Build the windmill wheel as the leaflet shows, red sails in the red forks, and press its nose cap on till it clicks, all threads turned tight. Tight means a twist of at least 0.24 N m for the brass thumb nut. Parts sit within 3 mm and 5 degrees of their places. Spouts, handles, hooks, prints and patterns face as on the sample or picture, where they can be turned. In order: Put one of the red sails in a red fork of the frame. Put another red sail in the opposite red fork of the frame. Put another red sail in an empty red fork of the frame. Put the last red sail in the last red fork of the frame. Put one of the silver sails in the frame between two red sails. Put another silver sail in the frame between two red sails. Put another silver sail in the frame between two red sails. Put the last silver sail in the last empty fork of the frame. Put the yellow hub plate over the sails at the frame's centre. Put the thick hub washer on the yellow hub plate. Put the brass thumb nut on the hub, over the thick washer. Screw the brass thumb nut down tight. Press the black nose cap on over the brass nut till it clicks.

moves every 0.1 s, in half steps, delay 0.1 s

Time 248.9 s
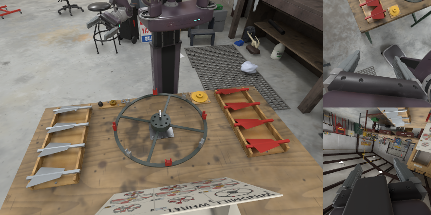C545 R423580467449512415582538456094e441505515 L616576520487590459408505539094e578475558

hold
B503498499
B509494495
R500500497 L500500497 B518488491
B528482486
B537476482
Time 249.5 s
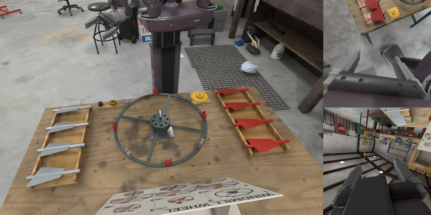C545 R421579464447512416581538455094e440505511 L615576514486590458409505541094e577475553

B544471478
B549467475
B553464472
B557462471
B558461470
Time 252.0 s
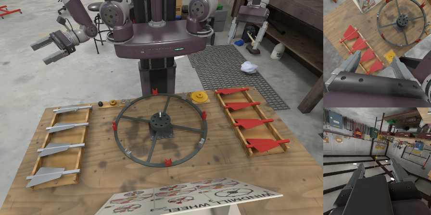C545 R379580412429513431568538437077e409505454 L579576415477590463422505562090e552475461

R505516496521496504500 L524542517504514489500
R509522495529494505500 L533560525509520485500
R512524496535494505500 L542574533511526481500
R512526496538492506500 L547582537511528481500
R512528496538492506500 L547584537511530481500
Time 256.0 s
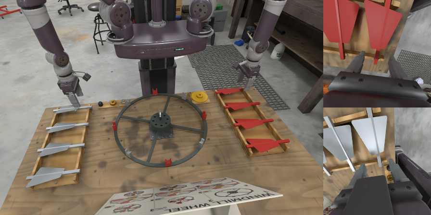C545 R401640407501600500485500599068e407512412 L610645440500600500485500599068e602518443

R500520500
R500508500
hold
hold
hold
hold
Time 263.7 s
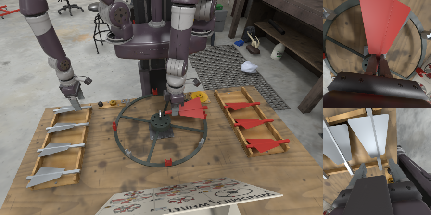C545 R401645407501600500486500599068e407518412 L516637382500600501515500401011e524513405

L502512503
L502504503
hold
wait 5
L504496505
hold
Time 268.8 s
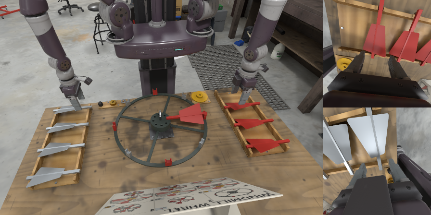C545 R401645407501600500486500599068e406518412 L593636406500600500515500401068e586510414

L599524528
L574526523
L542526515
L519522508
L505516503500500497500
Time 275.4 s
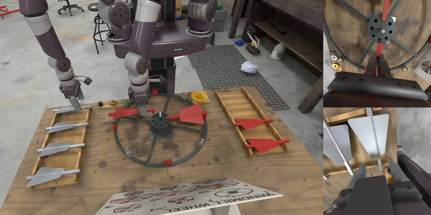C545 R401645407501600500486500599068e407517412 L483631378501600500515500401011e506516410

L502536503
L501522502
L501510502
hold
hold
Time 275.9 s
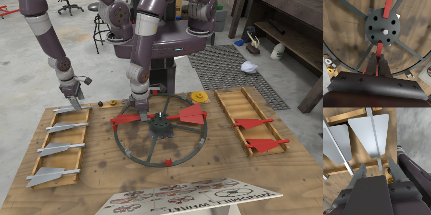C545 R401645407501600500486500599068e407518412 L483639378500600500515500401011e504522407

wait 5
L502498503
hold
hold
L502496503
hold
hold
L501500502
L500502500
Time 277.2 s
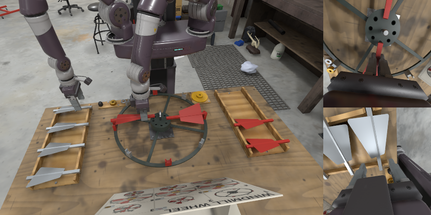C545 R401645407501600500486500599068e407518412 L483639378500600500515500401011e504522407

L500506500
L500510500
L501512502
L501514502
L501516502
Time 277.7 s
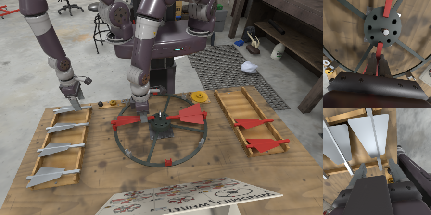C545 R401645407501600500486500599068e407518412 L483642378500600500515500401011e504524407

L502516503
L502512503
L501508502
hold
hold
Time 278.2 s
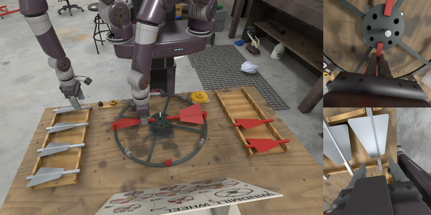C545 R401645407501600500486500599068e407518412 L483645378501600500515500401011e503527406

L501500502498500501517
hold
hold
hold
hold
L502492503
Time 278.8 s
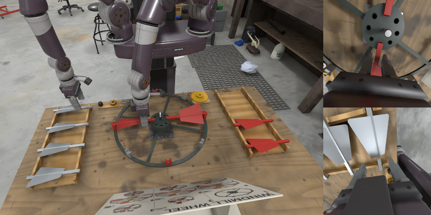C545 R401645407501600500486500599068e407518412 L483646378500600500515499401028e503527406

L502484503
L501464502
L501442502
L508428504
L521426504502500499540
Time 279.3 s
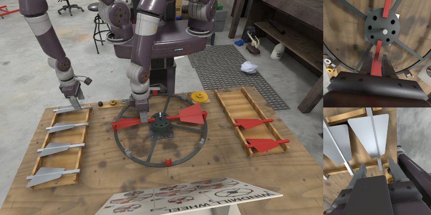C545 R401645407501600500486500599068e407518412 L483637378500600499515499401028e504522407

L547442504
L575464504
L598484504
L612494505
L615498506
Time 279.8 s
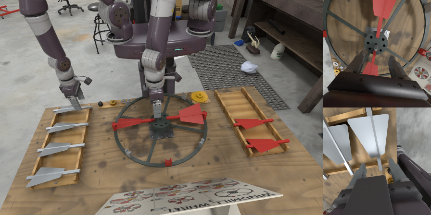C545 R401645407501600500486500599068e407518412 L500627378500600500515500401068e514509409

L616500507e566484483
L616500507e567486482
L616500507e573490485
L617500506
L617500506
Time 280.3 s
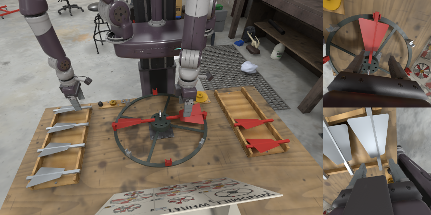C545 R401645407501600500486500599068e407518412 L526627380499600500515500401068e532505405

L617500506
L616500507
L616500507
L619500508
L617506506
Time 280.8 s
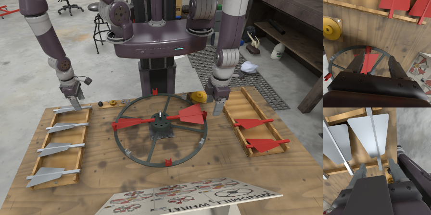C545 R401645407501600500486500599068e407518412 L558627381499600500515500401068e553504405

L616512507
L614520509
L613526507
L613530507
L613530507
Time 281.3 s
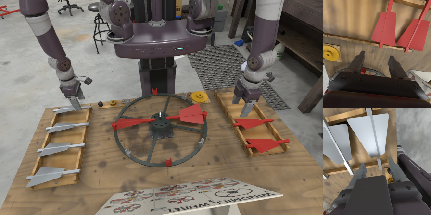C545 R401645407501600500486500599068e407518412 L587631382499600500515500401068e573509406

L613532507
L610532507
L599532505499500496500
L583530505
L554528503
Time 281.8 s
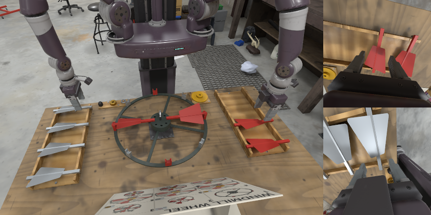C545 R401645407501600500486500599068e406518412 L613640384499600500515500401068e591520409

L527524502
L510518503
L503510500
hold
hold
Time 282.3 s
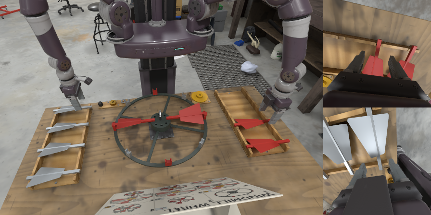C545 R401645407501600500486500599068e407518412 L619644384500600500515500401068e596526409

L500500503
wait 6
L498498501
hold
hold
hold
L501504502500500500472
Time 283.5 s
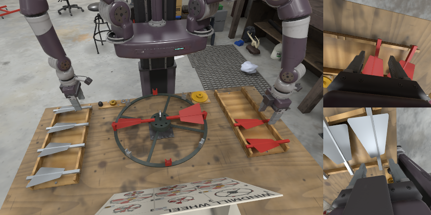C545 R401645407501600500486500599068e407518412 L619645384500600500515500401068e596527409

L501512502
L501524502
L502532503500500500486
L501534504
L501528502
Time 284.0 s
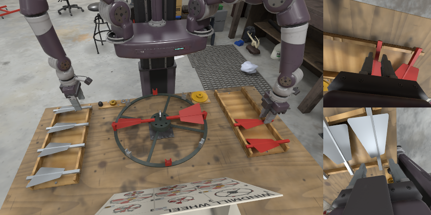C545 R401645407501600500486500599068e407518412 L619650384500600500515500401026e597531408

L498518501
L498510501
hold
L501500502
L501498502500500500474
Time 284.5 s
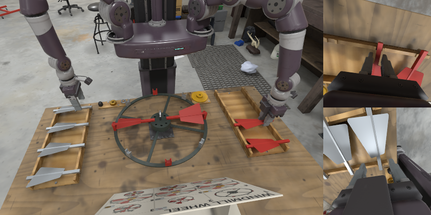C545 R401645407501600500486500599068e407518412 L619654384500600500515500401026e597535407

hold
hold
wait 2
L500492503
L500480503
L498454501
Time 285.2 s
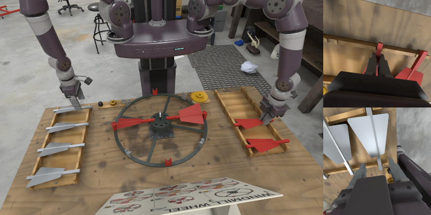C545 R401645407501600500486500599068e407518412 L619654384500600500515500401011e597535407

L494432502
L475424504500508500500
L452432507501518502500
L426448510501528502500
L408462512500534503500
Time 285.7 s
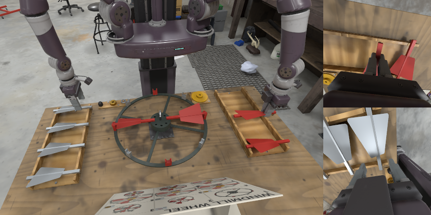C545 R401644407500600500486500599068e407518412 L614639384501600500509500400011e592520410

L398468513500536503500
L396470514501538502500
L396476514501538502500
L396484514500538503500
L396492514500538503500
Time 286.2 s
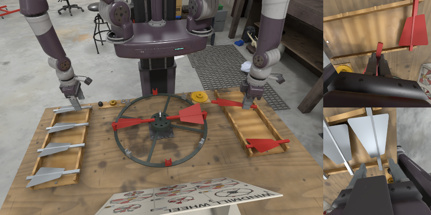C545 R401645407501600500486500599068e407518412 L592631387501600500480500402011e576508409

L397498515501538502500
L397500515501538502500
L396498514500540503500
L396498514500538503500
L396500517501538502500
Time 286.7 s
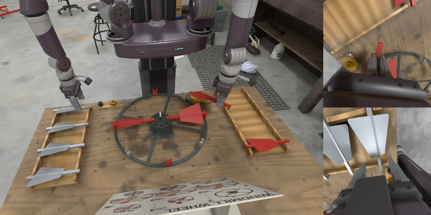C545 R401645407501600500486500599068e407518412 L565630390501600500449501414011e559505407

L396500514501538502500
L396500514498538501500
L396498514498538501500
L397498515501538502500
L396500517501540502500
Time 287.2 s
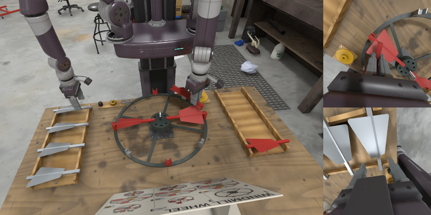C545 R401645407501600500486500599068e407518412 L536630393501600499421500439011e538504408

L396500517501540502500
L397500515500538503500
L400500513500536503500
L412504514501532502500
L425510511501528502500
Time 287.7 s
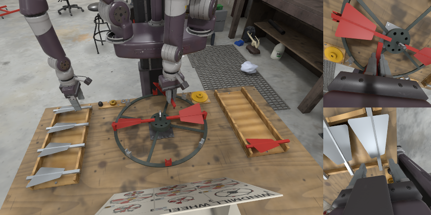C545 R401645407501600500486500599068e407518412 L510630396501600499405501469011e518505413

L446520510501520502500
L468528505500512503500
L487532503
L497530502
L500522503
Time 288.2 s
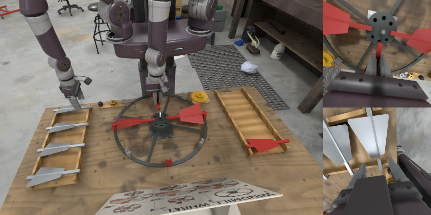C545 R401645407501600500486500599068e407518412 L498636398500600500401500484011e509511414

L501512502
L501504502
hold
hold
hold
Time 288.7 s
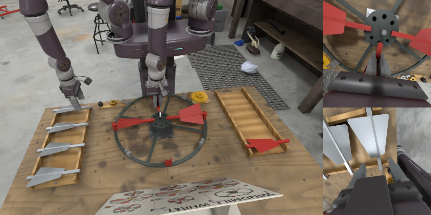C545 R401645407501600500486500599068e407518412 L497639398500600500401500484011e508515413

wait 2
L502500503500502500500
L504502505
L504506505
L504510505
L502514503
L502514503500502500500
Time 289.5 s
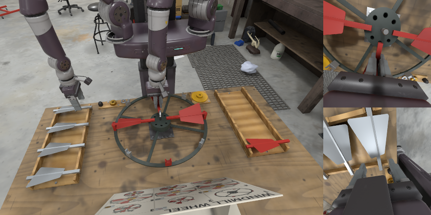C545 R401645407501600500486500599068e407518412 L498641398500600500401500485011e508516412

L502516503
L502516503
L502514503
L502508503
L502504503
